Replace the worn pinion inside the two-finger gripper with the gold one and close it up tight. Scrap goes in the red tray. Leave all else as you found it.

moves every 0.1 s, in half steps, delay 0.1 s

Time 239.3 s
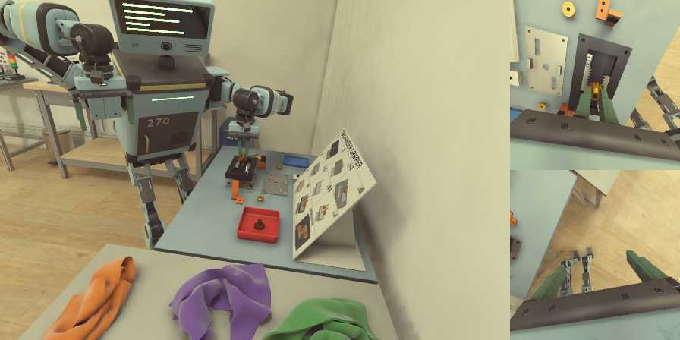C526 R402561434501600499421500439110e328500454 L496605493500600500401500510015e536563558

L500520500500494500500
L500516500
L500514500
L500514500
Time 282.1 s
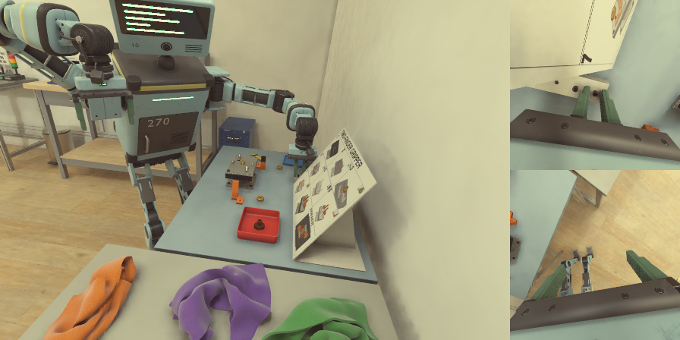C526 R402561434501600499421500439110e328500454 L555627500500600500400500508020e540565576

L500500503499498498480
hold
L500500500500500500500
hold
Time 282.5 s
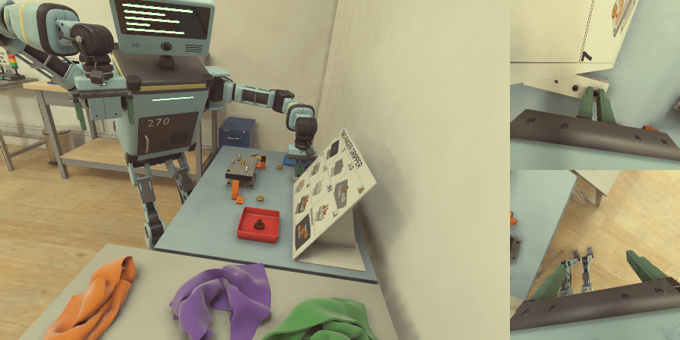C526 R402561434501600499421500439110e328500454 L555627501500600500400500507009e540565577

hold
hold
L500480500500492500500
L493458501500482500500
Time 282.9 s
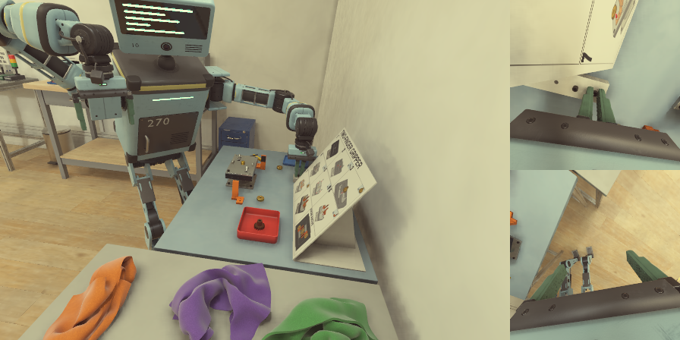C526 R402561434501600499421500439110e328500454 L555627500500600500400500508009e540565576

L465448508500458500500e503476516
L436450516500434500500e503476523
L417458521501424502500
L406466524501424502500
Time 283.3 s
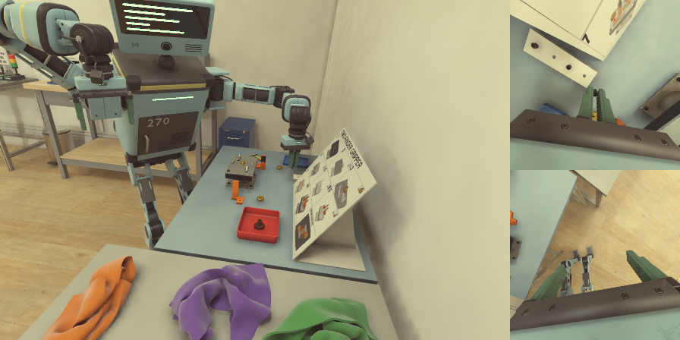C526 R402561434501600499421500439110e328500454 L546616502501600500405501470009e541561580

L401468523501424502500
L401468523500424503500
L402468525500424503500e500484503
L404468524501424502500
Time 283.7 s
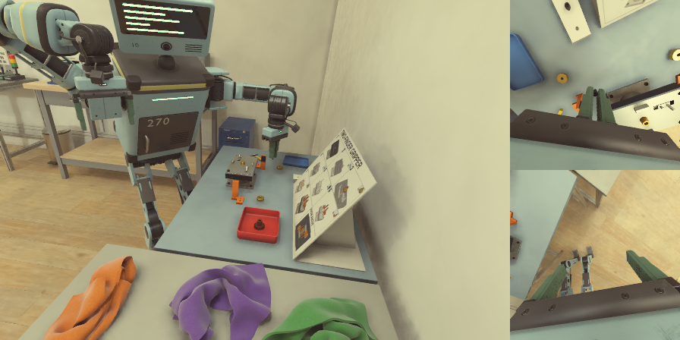C526 R402561434501600499421500439110e328500454 L527610507501600500431500428009e541559583

L424490517501428502500
L453518509500440500500
L478522505500462503500
L493510503
